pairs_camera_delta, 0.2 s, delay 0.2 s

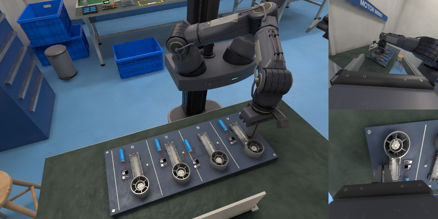R 315 80 664, 7 70 71, -95 26 -16, 5. L 571 -256 650, -75 55 -37, -66 -65 38, 110. Base. Camera 575, -6 -69 -72

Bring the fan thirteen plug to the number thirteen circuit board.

R: position x=-12 y=-7 z=-3 rotation rx=-16.5 ry=+4.3 rz=-2.8 grip=+2 | L: position x=+0 y=+0 z=+0 rotation rx=+0.0 ry=+0.1 rz=-0.1 | base forward=+0 left=+0 turn_left=+0.0
